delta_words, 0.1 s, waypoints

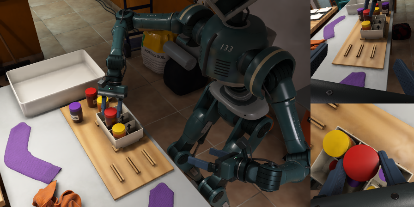R -182 866 948, -11 88 -47, -98 0 22, 53. L 148 757 632, -74 29 60, 66 41 63, 110. Base. Camera 993, 0 65 76, 100 0 0

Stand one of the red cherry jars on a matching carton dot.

R right 1 down 23 near 1 tipnear 1 close 11 L left 1 away 1 B500500500
